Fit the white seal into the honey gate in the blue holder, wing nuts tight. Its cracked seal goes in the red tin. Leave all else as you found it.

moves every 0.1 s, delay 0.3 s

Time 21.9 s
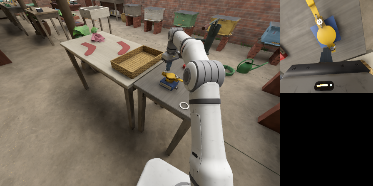C546 R548611412500600500412500452000e549555319

R488499479
R501499477
R511499479
R519499486
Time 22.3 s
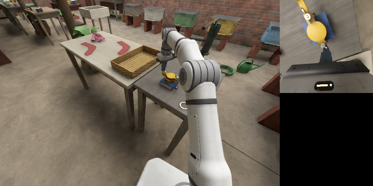C546 R541611409501600500413500451000e546552317

R523499496
R522501508
R517500516
R508500521
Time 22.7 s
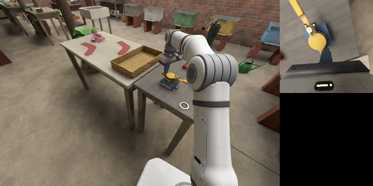C546 R546611402500600500413500451000e548544309

R497500522
R486500518
R479501512
R477500500
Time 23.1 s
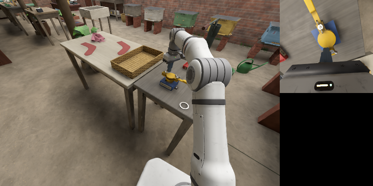C546 R551611410500600500413500451000e550552317

R479499490
R484499482
R494499478
R507499478500499501500
